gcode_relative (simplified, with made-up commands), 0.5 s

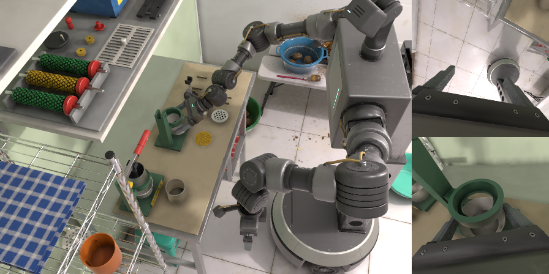R 728 -42 74, 81 29 -50, 34 -94 -1, 98. L 390 500 279, 0 0 -100, 0 -100 0, 110. Base. Camera 379 970 1371, 13 -58 -80, -99 -12 -7

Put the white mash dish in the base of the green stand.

T1 G91 G1 X10.7 Y4.3 Z-5.2 A0.0 B0.0 C0.0 S95.0
